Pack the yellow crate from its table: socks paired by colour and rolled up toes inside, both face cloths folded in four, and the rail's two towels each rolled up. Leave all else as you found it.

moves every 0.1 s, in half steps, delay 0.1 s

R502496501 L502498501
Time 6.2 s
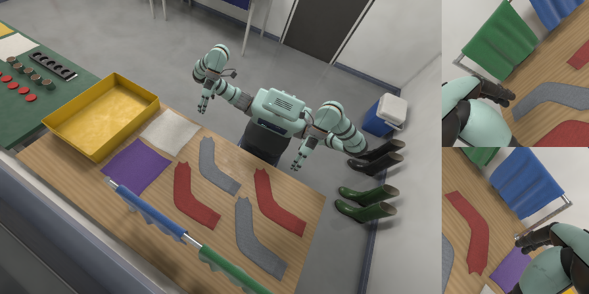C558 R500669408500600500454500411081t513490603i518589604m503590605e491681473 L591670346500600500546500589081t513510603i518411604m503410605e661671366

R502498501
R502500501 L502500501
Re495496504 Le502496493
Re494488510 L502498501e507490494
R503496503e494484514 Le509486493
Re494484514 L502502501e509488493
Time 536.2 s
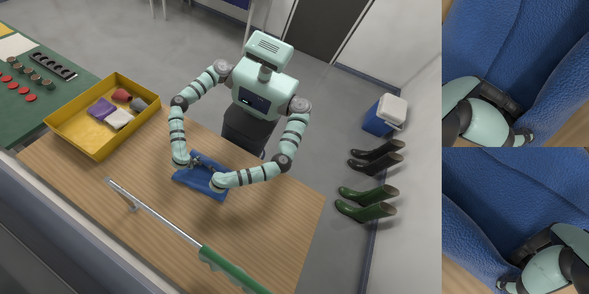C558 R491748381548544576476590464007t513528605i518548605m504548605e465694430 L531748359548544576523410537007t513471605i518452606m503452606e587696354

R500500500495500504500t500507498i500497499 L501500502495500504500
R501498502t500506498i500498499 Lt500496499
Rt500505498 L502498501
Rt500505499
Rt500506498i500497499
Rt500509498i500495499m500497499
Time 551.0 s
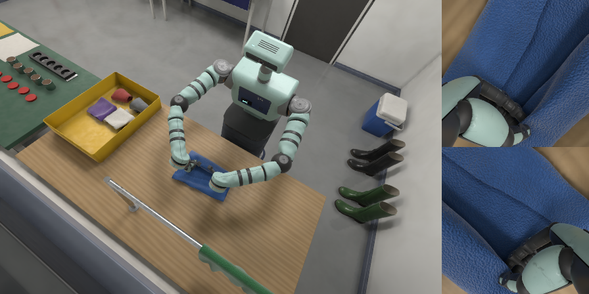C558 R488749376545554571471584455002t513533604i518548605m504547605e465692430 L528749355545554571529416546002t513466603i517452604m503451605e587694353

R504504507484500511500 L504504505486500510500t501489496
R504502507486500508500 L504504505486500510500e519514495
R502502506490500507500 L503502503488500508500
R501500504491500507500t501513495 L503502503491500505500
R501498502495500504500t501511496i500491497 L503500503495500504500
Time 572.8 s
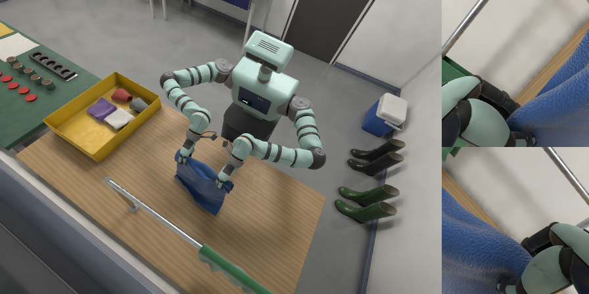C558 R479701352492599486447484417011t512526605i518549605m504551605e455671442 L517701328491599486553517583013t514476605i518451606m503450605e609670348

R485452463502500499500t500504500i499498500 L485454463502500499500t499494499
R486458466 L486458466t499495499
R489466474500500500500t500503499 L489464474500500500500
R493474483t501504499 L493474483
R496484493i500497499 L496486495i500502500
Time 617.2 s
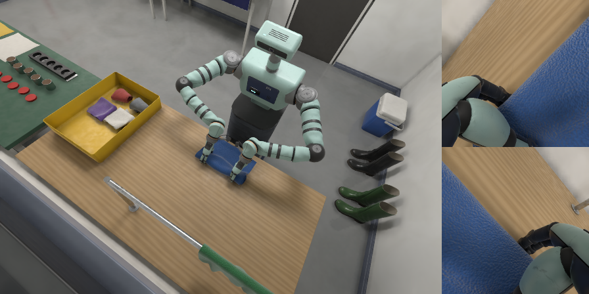C558 R505754388502600503446504416066t513500605i518578606m503579605e469693462 L543754364502600504554496584054t513490607i518426608m504420606e627693369

Rt500506500i500497500m500498500 L501498502500500500500t500496499m500501499
Rt500512500i500492500m500496500 Lm500502499
Rt500518500i500488500m500494500 Lt500496499i500502499m500502499
Rt501516499i500489500m500493500 L501498502500500500500i500503499m500502500
R501496504499500498500t501514498i500489499m500491499 Lt501496499i500503499m500503500
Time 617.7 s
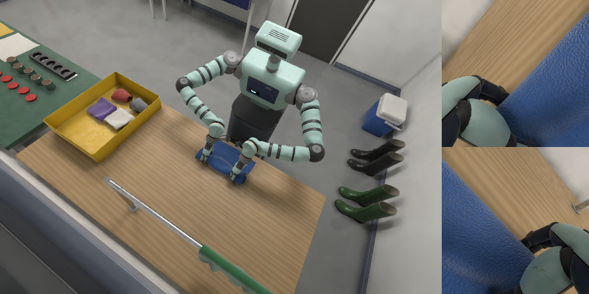C558 R505754388502600504446505416040t513516605i518566606m504572605e469693462 L542754364503600504554495584048t513486606i517429607m504422605e627693369

R501496502501500498500t500511497i500490498m500490499 L500498500502500499500t501495498i500504499m500504500
Rt500506499i500493499 Lt501486496i500513497m500514499
Rt500501500i500498500m500496500 L501496502
Rt500495501i500502500 Lt500488497i500512498m500512499
Rt499493501i500504501m500501501 Lm500507499
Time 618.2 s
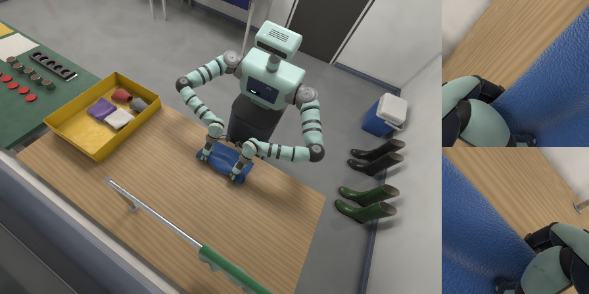C558 R505754388503600505446506416027t513522604i518560605m504562605e469693462 L542754364503600505554494584025t514476603i518441604m504436605e627693369

Rt499493501 Lt500497500i500504500m500504500
Rt499494501i500503501 Lt499499500i500502500m500503500
Rt500497500i500501500 Lt499500500i500501500
Rt500499500 Lt499500500
Rt500501500 Lt499500500i500501500
Ri500499500 Lt499500500i500500501
Rt500505499i500496499m500498499 Lt500501500i500499500m500500501
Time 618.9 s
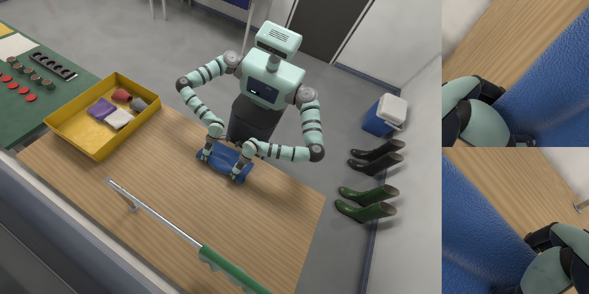C558 R505754388503600505446506416036t512515605i518563606m504563605e469693462 L542754364503600505554494584025t513478604i518442605m504441604e627693369

R501496504t501509499i500493499m500497499 Lt500502500i500499500
Rt501514497i500490498m500495499 Lt500503500i500499500
R501496504t501515497i499490498m500495499 L503496503t500501500m500501500
R501494504t501512497i499492498m500494499 L502492501e496490499
R501488502t501507499 L501488502t500500501i500501500e496488499
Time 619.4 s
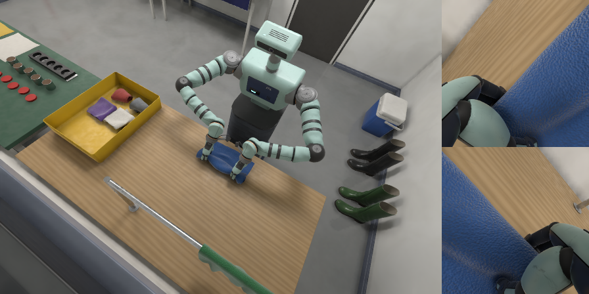C558 R505754388503600505446506416018t513526603i517555604m504559604e468693463 L543754364503600505554494584029t513481604i518440605m504440605e627693369

R500478500t500504499i500496499m500497500 L501478502
R500470500t500501500i500498500 L500470500
R500464500t500501500 L500464500t500499500
R498460501t500500501i500499500m500499500 L500460500
R500460500t500499500i500499500 L500458500t500498500
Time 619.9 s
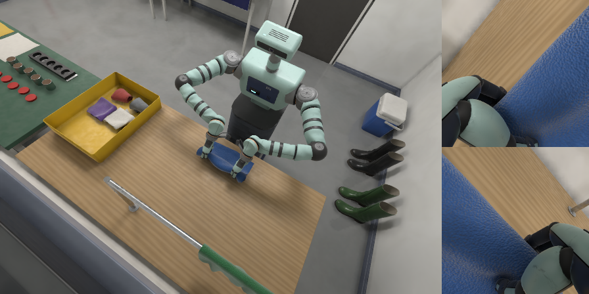C558 R504747388503600505446506416019t513525604i517555604m504557604e468689463 L542747363503600505554495584028t513481605i518441605m504441605e627689369

R500456500499500502500 L498458501
R500454500i500500501 L498454499498500501500t499498499
R499452498498500501500 L499452498
R498448499t500501500 L499448498498500501500
R498444499498500501500m500500501 L499444498
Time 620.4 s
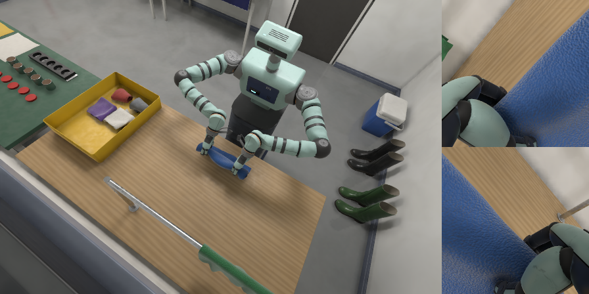C558 R504735387502600503446504416021t513522604i517556606m504557605e468683463 L542735363502600504554495584027t512480604i518441605m504441605e627682368

R499442498t500500501 L498442501498500501500
R499440498499500502500 L498440501496500501500
R498436499t500501500m500499500 L499436498
R498432499 L499432496t501500500
R499428498498500501500t500502500i500499500m500498500 L497428497498500501500
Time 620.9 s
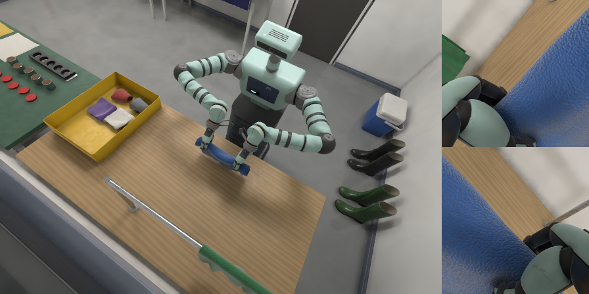C558 R503717386501600502446503416022t513521605i517556606m504557606e468672464 L541718361502600502554498584027t512480604i518441605m504441605e628671369

R498428499 L498426499
R498430499498500501500 L498428499499500502500
R499434498499500502500t500503499i500498499 L499434498
R499446498 L499446498
R499458498 L500460500
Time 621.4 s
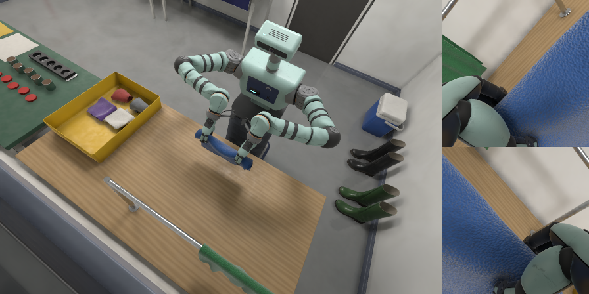C558 R503701385500600501446501416021t513522605i517555605m504556606e469664464 L541701360500600501554499584027t513480604i518441605m504441605e628664371

R500476500498500501500 L500476500498500501500
hold
Lt499500501
hold
hold
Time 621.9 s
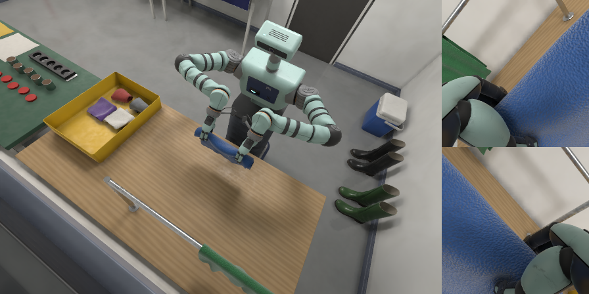C558 R502698384500600500446500416020t513523604i517555605m504556606e470661464 L540698360500600500554500584028t513481605i518441605m504441605e627661371

hold
B500499500
Lt500499499 B501495500
B502489500
B503483500
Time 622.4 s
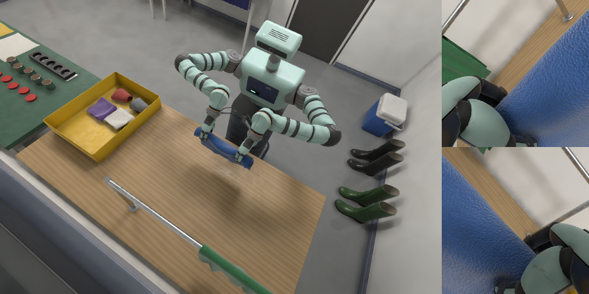C558 R501697385499600500446500416020t513523604i517555605m504556606e468661465 L539698360500600500554500584027t512480605i518441605m504441605e625661372

B504477501
B505471501
L497496505 B506465500
B508460500
B509455501
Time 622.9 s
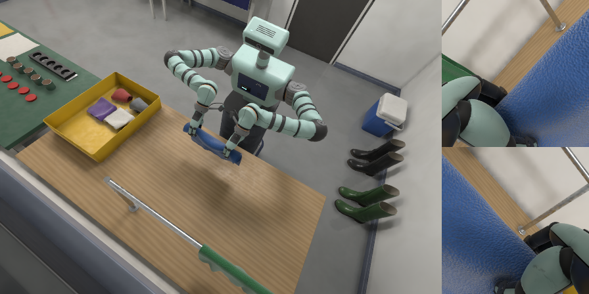C558 R487697391500600500446500416020t513523604i517555605m504556606e456661470 L525698366500600500554500584028t512480604i518441605m504441605e613661377

B509450501
B509446501
B510443501
Lt501500500 B511439501
B512436501
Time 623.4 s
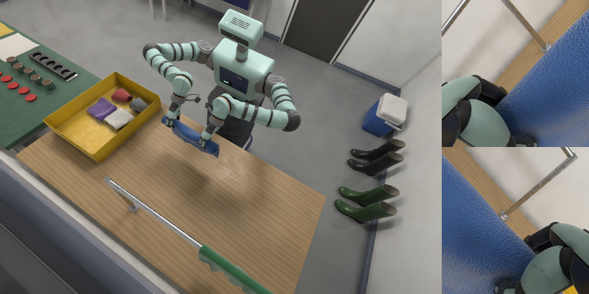C558 R460697401500600500447500415020t513523604i517555605m504556606e430661480 L498697377500600500553500585028t512481604i518441605m504441605e588661387

B513434501
B513432501
B513430501
Lt500499500 B513429501
B513429502
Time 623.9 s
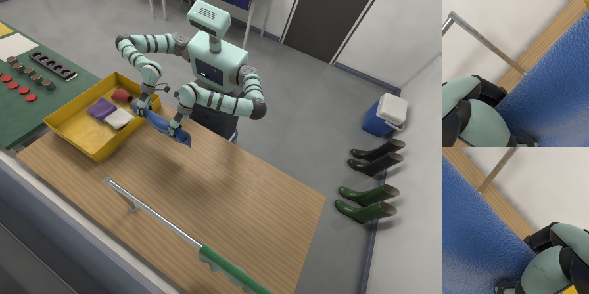C558 R421698416500600500447500415020t513523604i517555605m504556606e388661495 L459698392500600500553500585028t513481604i518441605m504441605e546661404

Lt499499500 B513428502
B513429501
B512431501
B512433501
B512435501
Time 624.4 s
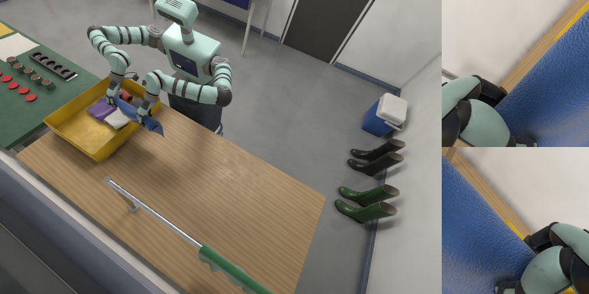C558 R384698429500600500448500415020t513523604i517555605m504556606e351661509 L422698406500600500553500585027t513480605i518441605m504441605e510661418

B511438501
B511441501
B510445501
B509449501
B509453501
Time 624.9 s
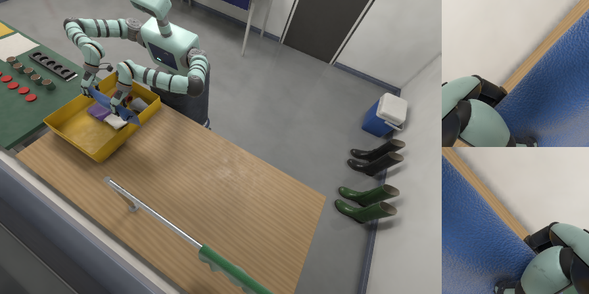C558 R354698440500600500448500415020t513523604i517555605m504556606e321661520 L393698417500600500552500585027t513480605i518441605m504441605e480661430

B508458501
B507464500
B506469500
Lt500500499 B505474501
B503480501
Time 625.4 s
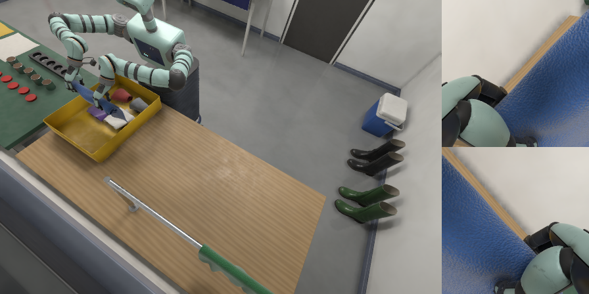C558 R336698447500600500448500414020t513523604i517555605m504556606e303661526 L375698424500600500552500585027t513480604i518441605m504441605e462661436

B502487500
B501493500
Lt500501500
Lt500497500i500503499m500502499
Lt501492499i500506499m500503499
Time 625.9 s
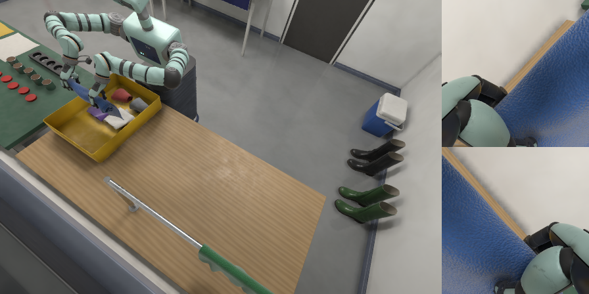C558 R333698448500600500448500414020t513523604i517555605m504556606e299661527 L372698425500600500552500585028t512481604i518441605m504441605e458661438

Lm500503499
hold
Lt500497500i500502500m500502500
Lt500499500i500501500
Lt500500501
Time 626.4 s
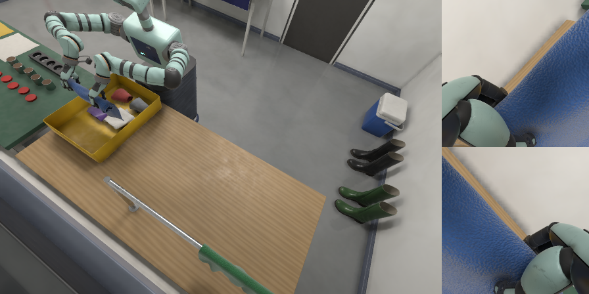C558 R333698448500600500448500414020t513523604i517555605m504556606e299661527 L372698425500600500552500585021t513477604i518445605m504444605e458661438

Li500501500
hold
hold
Lm500502500
hold
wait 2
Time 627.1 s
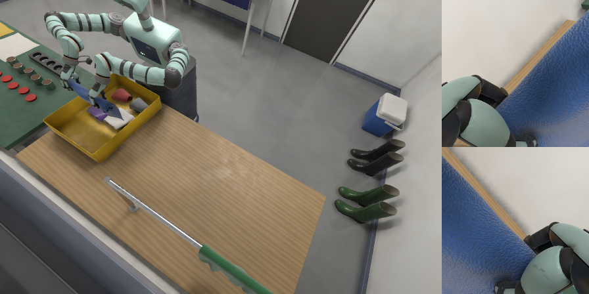C558 R333698448500600500448500414020t513523604i517555605m504556606e299661527 L372698425500600500552500585021t513478605i518444605m504445605e458661438

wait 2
Lt500499500
hold
R497496497 L497496497
R486496487498500501500 L486498487498500501500
R475498478495500504500 L475498478495500504500
R469500469493500504500 L468500467493500504500
R465502466493500504500 L464500462493500504500
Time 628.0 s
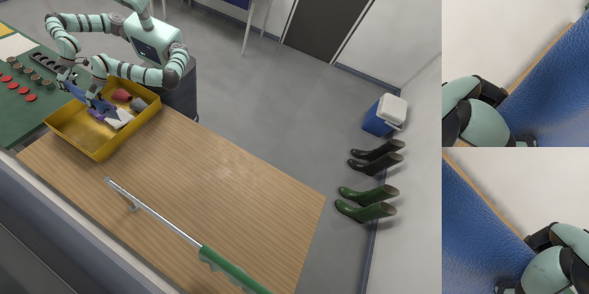C558 R328698443498600498448497414020t513523604i517555605m504556606e299663526 L367698419499600497552503585022t513479605i518444605m504445605e454663438

R463502465493502504500 L462502463493502506500
R463502465491502505500 L465504464491502507500
R465504466491500507500 L467504464491500505500
R468506467491500507500 L467506466491500505500
R470508467491500505500 L470508467491500507500
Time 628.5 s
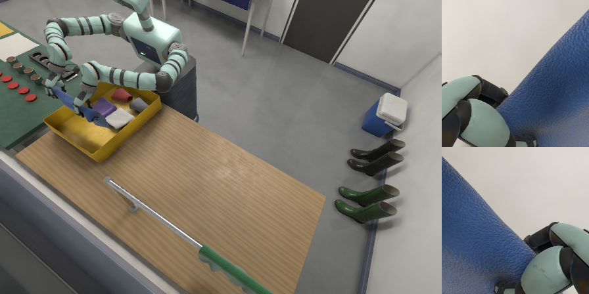C558 R319699433494600492448490415020t513523604i517555605m504556606e300667524 L358699409496600492552509585021t513478605i518445605m504445605e447667437

R472508468491500505500 L472508468491500507500
R475508472491502505500 L475508470491500507500
R478510475491502505500 L478510473491500507500
R481510476491500507500 L481510476491502505500
R483512476491500507500 L483512478489502505500
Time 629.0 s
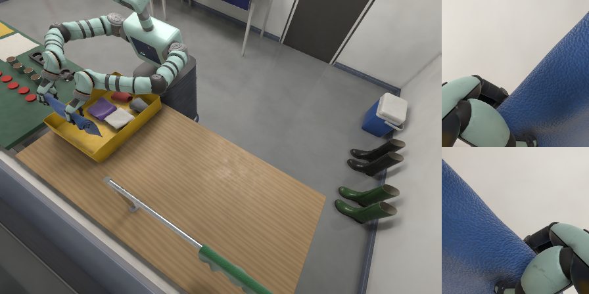C558 R311703423490598484448481417020t513523604i517555605m504556606e302673520 L349703399490598484552518583021t513478605i518445605m504445605e440673438

R485518477489500505500m500499499 L483518478490500507500
R486524479488500508500 L485524477490500509500
R486530479488500508500 L486530479488500508500
R486536481490500507500m500499500 L488536480488500508500
R489538484490500507500 L491538484490500507500
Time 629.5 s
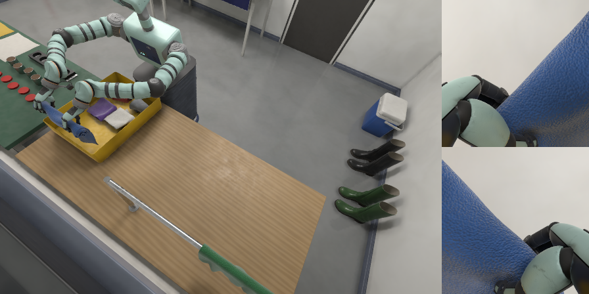C558 R307710417485596476449471419020t513523604i517555605m504555605e303678519 L345710393485596476551529581021t513478605i518445605m504445605e438678438

R493536490490500507500 L493536490490500507500
R498530494489500505500 L496532495490500507500
R502526501491500505500 L501526502491500507500
R504522507493500504500 L504520507493500504500
R505518509495500504500 L507520509495500504500e504512499
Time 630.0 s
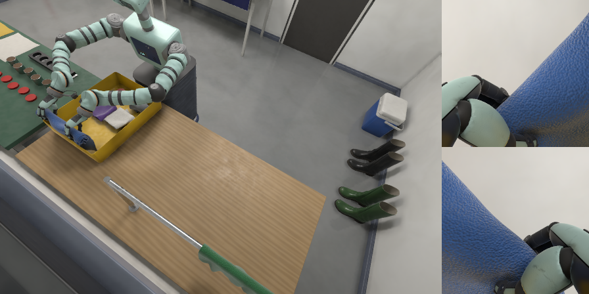C558 R306720414479592467451461422019t513523604i517555605m504555605e302686519 L344720391479592467549539578021t513478605i518445605m504445605e438686438

R508518512495500504500e499510502 L507518510495500504500
R510518514 L508518514497500503500
R508518514496500501500 L511518516
R509522518 L513522517498500501500
R512522521 L514522521
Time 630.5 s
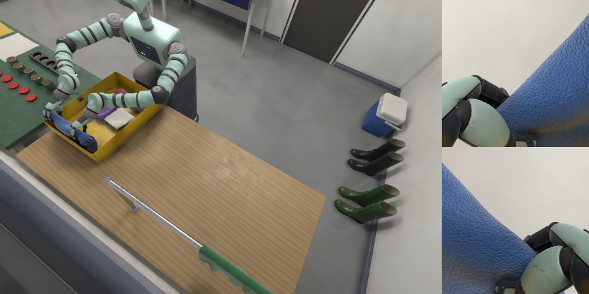C558 R307726417478591464452458423019t513523604i517555605m504555605e301689521 L345726393477591465548542577021t513478605i518445605m504445605e441688437

R515522523 L515522523
R515520523 L515520523
R515518523 L514518521
R514514519 L512512520
R508508514 L510508514
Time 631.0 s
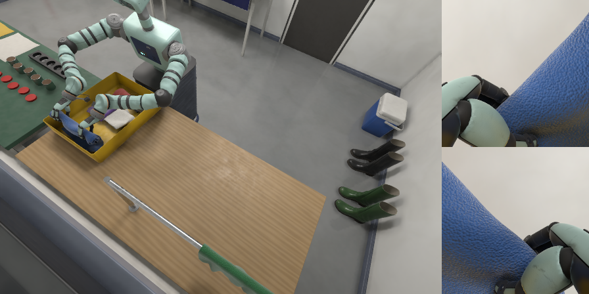C558 R311732423478590464452457423019t513523604i517555605m504555605e299694524 L349732399478591464548543577021t513478605i518445605m504445605e445694437

L506502507
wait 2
R502496501
hold
R504498505 L504498505
R507506510502500499500 L507506510502500499500
